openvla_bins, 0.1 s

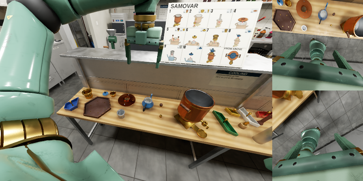R 364 192 184, 0 77 64, 83 36 -43, 110. L 27 -115 373, 0 76 65, 94 21 -25, 110. Base. Head 34 40. Camera 618, 0 -77 -64

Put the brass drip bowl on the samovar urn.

128 128 128 128 128 128 255 128 128 128 128 128 128 255 128 128 128 128 128
